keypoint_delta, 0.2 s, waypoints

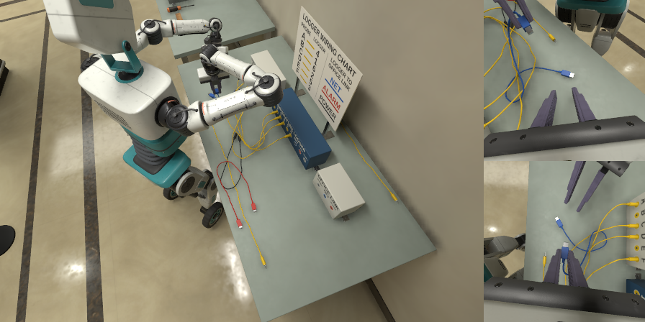R -178 837 843, -7 96 25, 97 1 23, 16. L -206 915 1008, -11 87 -49, -98 0 21, 38. Base. Camera 973, -6 88 47, 100 7 0

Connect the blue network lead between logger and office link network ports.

R551484475518501502488501494 L500500500 B500500500
